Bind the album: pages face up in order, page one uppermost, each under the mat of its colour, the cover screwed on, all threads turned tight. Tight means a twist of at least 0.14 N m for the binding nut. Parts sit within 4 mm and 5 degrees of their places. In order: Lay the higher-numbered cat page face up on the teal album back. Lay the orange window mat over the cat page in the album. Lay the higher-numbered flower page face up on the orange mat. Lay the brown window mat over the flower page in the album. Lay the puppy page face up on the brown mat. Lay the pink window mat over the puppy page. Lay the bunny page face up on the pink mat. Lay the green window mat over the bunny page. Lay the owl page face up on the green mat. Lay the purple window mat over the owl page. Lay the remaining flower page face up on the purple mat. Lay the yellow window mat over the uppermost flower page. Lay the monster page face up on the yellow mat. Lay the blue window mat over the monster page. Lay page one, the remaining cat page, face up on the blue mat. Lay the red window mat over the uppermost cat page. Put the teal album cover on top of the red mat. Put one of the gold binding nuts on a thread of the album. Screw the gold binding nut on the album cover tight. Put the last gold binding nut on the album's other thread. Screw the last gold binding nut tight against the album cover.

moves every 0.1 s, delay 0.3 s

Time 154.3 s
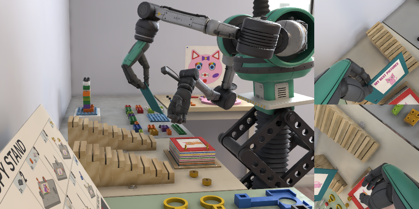C510 R516565576499514401453587513014t515532624i521561625m504561625r487562622l473564609e579568682 L496539534546588513589454503000t516460624i521446625m504449625r487453621l472451609e569500487

R489480491490496514500 L511503496
R490481491490497513500 L503501499500500498500
R492485492492498510500e492499500 L500500500
R495489493495499508500e492499500
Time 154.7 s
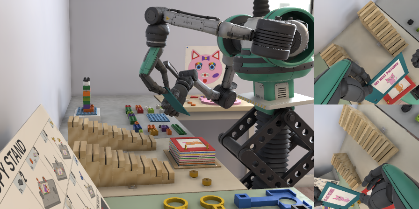C510 R512556573504500400434575497014t515532624i521561625m504561625r487562622l473564609e577567683 L509541530558580516581441501000t516460624i521446625m504449625r487453621l472451609e575501484

R497495497e496499500
R499498499499500501500e499500500 Lt499484494i499510496r501501500
hold
hold
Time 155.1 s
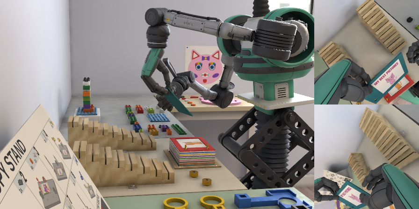C510 R509549570507491401424564488014t515532624i521561625m504561625r487562622l473564609e574567683 L509541530559579515580440501000t516460624i521446625m504449625r487453621l472451609e574501484

R499504496496498498500
R497509490493496496500
R498507485493496496500
R500502482496498498500t500502500i500498500m500497500r500497500l500497500
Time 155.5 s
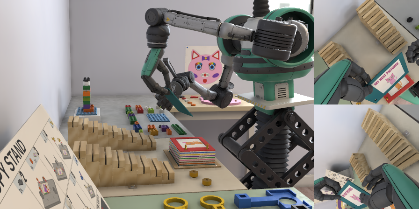C510 R509549569508489401424564487014t515532624i521561625m504561625r487562622l473564609e574567683 L509541530559579515580440501000t516460624i521446625m504449625r488452622l472451609e574501484

R501499484498499499500t500504500i500496500m500495500r500494500l500494500
R502498488i500496500m500495500
R501498494t500504500i500495500m500495500r500494500l500494500
Rt500503500i500495500m500495500r500494500l500494500
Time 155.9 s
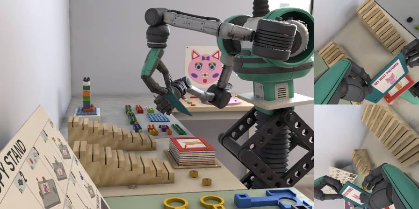C510 R508552563512481403428566478012t515533624i521560625m504560625r487561622l472563609e571568679 L509541530559579515580440501000t516460624i521446625m504449625r488452622l472451609e574501484

Rt500503500i500495500m500495500
Rt500504500i500495500 Lt499487495i499507497m500503498r500501500
Rt500505498i499498499m500499499r500496500l500496500 Lt500496499i500503499m500501500r500501500
Rt501512496i499496498m501498498 L499498500t500501500i500499500m500499500r500499500
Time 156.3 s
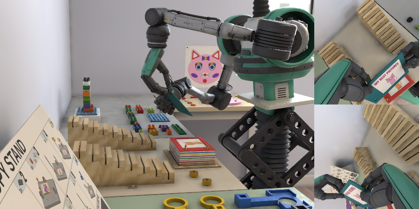C510 R508551560512480403428566478002t515537624i521554625m504553626r487553622l472555610e571568677 L509541530559579515580440501000t516460624i521446625m504449625r488452622l472451609e574501484

Rt502517493i499493496m501496497r501497498 L497496499t500501500i500499500m500499500r500498500l500498500
Rr501497498 L495493498t500502500i500498500m500498500r500497500l500497500
R502501501501500498500i499490496m500495498l500499500 L493490496500501501500t499502500i500498500m500497500r500497500l500496500
R505504501503501495500r500498499 L494489494500503503500t499505500i500495500m500493500r500493500l500494500
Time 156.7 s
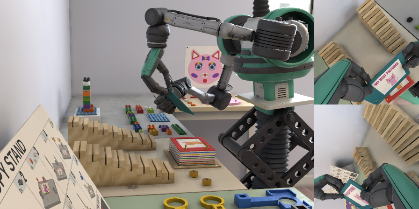C510 R509551560512480403428566478000t515539624i521553625m504552625r487550623l472551610e571568677 L508540530559579515580440501001t516462625i521444626m504448626r488452622l472450609e574501485

R509508502506501491500t501514495 L502499489500507508500i500495500m500491500r500489500l500487500
R513511503508501487500 L512511484500510512500i500497500r500490500l500494500
R515513503509502484500 L519519482501511513500m500497500l500494500
R516512503509502484500 L520521482501511514500
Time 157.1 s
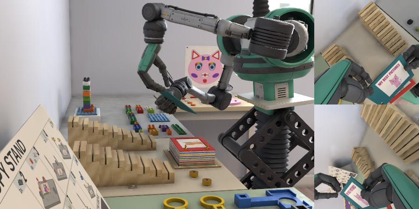C510 R510553561510483402431570481000t516540623i521554625m504551625r488549621l472550610e573569676 L506537528557581514582443499009t515466625i521440625m504443625r488446622l472445609e575500484

R515513503509502483500 L520522483501511514500
R514514503509502483500 L520522484500511513500
R514514503509501484500 L521522483500511513500
R514514503509501484500 L521522483501511513500
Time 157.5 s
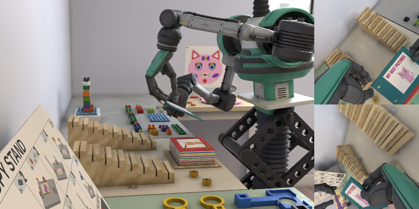C510 R516559562504494400449586492000t516539624i520553625m504551625r487549621l472549610e577570673 L513545520541591506590461484014t515468625i521439625m504438625r488438622l472437609e594502478

R513517503508501485500 L521522483501511513500
R511520502506501488500t500515494r500500501 L520522483500511514500
R507520501504501493500 L520522483501511513500
R503517501502500497500 L518520484501510512500
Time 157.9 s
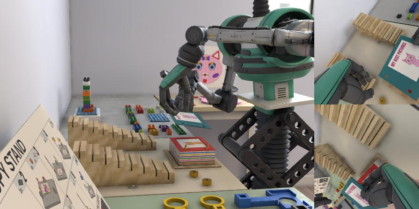C510 R522566563502506400472596505000t516539624i520553625m504551625r487549621l472549610e578571670 L521555512523597501592479468014t515468625i521439625m504438625r488438622l472436609e614499477

R500510501m500496498r500498499 L514516488500508510500
Re497499503 L510512491500506507500e516499505
L505507495
L501502498500501501500
